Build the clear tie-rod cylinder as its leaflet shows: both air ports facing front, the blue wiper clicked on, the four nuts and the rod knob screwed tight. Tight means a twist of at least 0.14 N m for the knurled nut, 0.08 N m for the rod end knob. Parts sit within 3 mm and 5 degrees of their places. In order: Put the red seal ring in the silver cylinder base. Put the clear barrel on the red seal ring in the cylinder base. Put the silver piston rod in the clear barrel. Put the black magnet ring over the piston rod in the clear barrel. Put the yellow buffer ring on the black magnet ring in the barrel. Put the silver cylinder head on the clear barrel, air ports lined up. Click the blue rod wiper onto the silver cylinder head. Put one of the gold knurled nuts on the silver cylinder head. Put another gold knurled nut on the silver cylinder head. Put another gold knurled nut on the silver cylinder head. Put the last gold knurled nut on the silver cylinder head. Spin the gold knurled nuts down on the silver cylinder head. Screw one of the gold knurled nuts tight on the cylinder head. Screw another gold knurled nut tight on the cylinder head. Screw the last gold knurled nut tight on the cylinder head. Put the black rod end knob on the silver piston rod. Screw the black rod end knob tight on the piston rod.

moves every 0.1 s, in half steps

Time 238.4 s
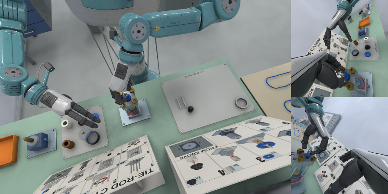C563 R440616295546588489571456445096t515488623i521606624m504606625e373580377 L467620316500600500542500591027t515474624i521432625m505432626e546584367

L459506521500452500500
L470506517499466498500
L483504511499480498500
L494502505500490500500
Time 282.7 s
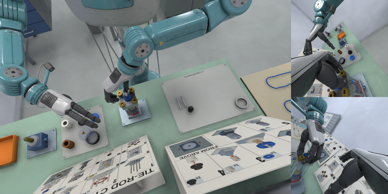C563 R440616295546588489571456445096t515488623i521606624m504606625e373580377 L462626318500600500583500555027t515474624i521432626m504432625e549576360

hold
hold
L498482501
L499460498500502500500
L503438483500510500500
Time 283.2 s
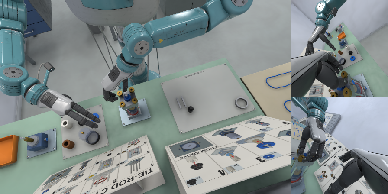C563 R440616295546588489571456445096t515488623i521606624m504606625e373580377 L462623318500600500584500555027t515474624i521432626m504432625e549575359

L507434465500520500500
L513470449502530499500
L516516443502534499500
L511538459500524500500
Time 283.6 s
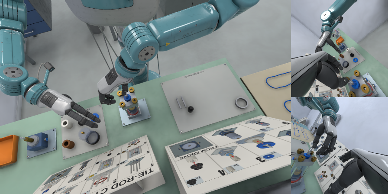C563 R440616295546588489571456445096t515488623i521606624m504606625e373580377 L464615309501600500593499538027t517474624i521432626m504432625e548568353

L506544481
L500524496
hold
hold
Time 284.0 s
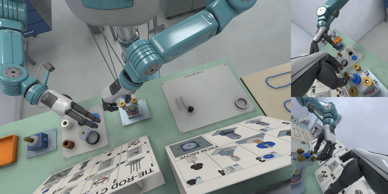C563 R440616295546588489571456445096t515488623i521606624m504606625e373580377 L465621307501600500594500534027t515474624i521432626m504432625e547569353

hold
hold
L502510504
L503520505
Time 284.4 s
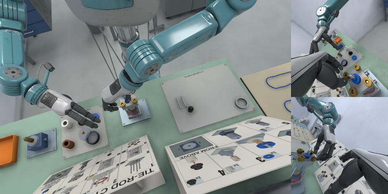C563 R440616295546588489571456445096t515488623i521606624m504606625e373580377 L465622307501600500594500534027t515474624i521432626m504432625e547570353

L502524504501500502500
L500520500
L500512500
hold
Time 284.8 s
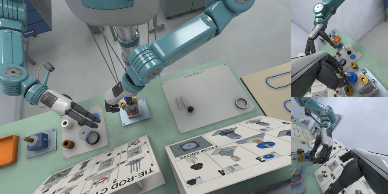C563 R440616295546588489571456445096t515488623i521606624m504606625e373580377 L465626307500600500594500534027t515474624i521432626m504432625e547571355

hold
Lt500498500i500504500m500502500
Lt500495500i500506500m500505500
Li500506500
Lt500496500i500506500m500505500
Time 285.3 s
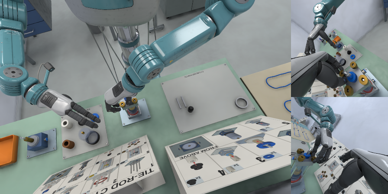C563 R440616295546588489571456445096t515488623i521606624m504606625e373580377 L465626307500600500594500534019t516470624i521437626m504436625e547571355

Lt500496500i500501500m500505500
Lm500505500
Lt499501500m500505500
Lm500505500
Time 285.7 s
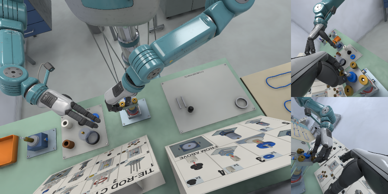C563 R440616295546588489571456445096t515488623i521606624m504606625e373580377 L465626307500600500594500534014t516469625i521437626m504442625e547571355

Lm500505500
Lm500505500
Lt500498500i500503500m500501500
Lt501490497i499508497m501502498
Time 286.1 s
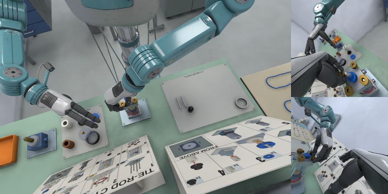C563 R440616295546588489571456445096t515488623i521606624m504606625e373580377 L465626307500600500594500534013t515469624i521437626m504446626e547571355

Lt502485495i499511496m501503497
Lt502485495i499511496m501504497
Lt502484495i499513496m500505498
Lt502482494i499515495m500506498
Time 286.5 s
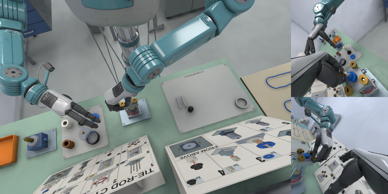C563 R440616295546588489571456445096t515488623i521606624m504606625e373580377 L465626307500600500594500534009t515467624i521438625m504447624e547571355

Lt502481494
Li500516494
Lt503480493
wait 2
L499498503500516500500t503479492i498517494m501505497
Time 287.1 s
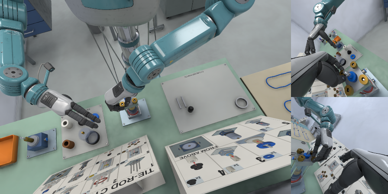C563 R440616295546588489571456445096t515488623i521606624m504606625e373580377 L465626307500600500594500534007t515466624i523439625m504448624e547571355

L499498503500532500500t504478491i498517493
L498498501500540500500t504475490i497520492m500506496
L496498502500542500500t504474489i497521491m500507496
L497498504500542500500t504473489i498522491m500507497
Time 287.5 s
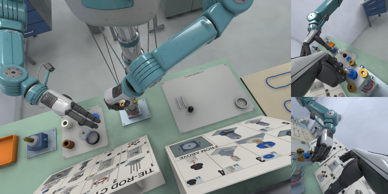C563 R440616295546588489571456445096t515488623i521606624m504606625e373580377 L465626307500600500600500509007t515466624i520439625m504449623e544570352

L499498503500540500500
L499498503500540500500m501505498
L497498504500540500500
L497498504501542497500
